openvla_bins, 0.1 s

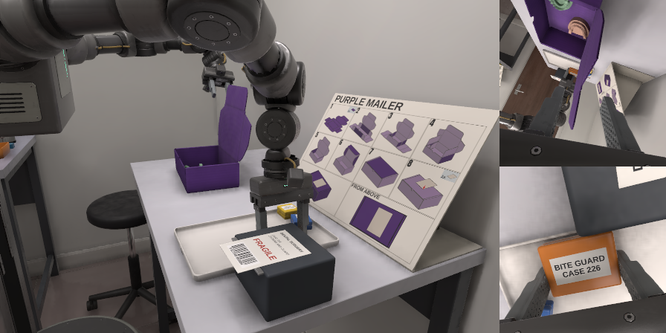R 65 135 613, 6 98 17, -91 12 -39, 75. L -99 -251 1115, 19 78 -60, 93 6 37, 44. Base. Camera 330, 0 -96 -29

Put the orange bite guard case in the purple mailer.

127 119 126 128 128 128 151 128 128 128 128 128 128 103 128 128 128
